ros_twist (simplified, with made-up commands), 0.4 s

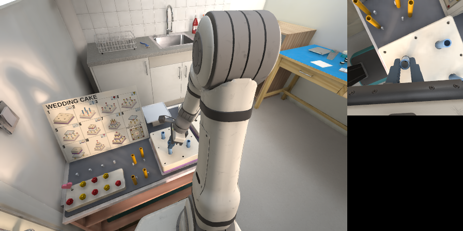R 404 -18 149, 11 33 -94, 95 -31 0, 19. Base. Camera -1 120 744, 68 -26 -69, -36 -93 0

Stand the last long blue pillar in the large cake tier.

twist: {linear: {x: 0.002, y: 0.000, z: -0.091}, angular: {x: 0.00, y: 0.00, z: 0.00}}
gripper: {position: 0.013}
cmd_vel: {linear: {x: 0.000, y: 0.000}, angular: {z: 0.000}}
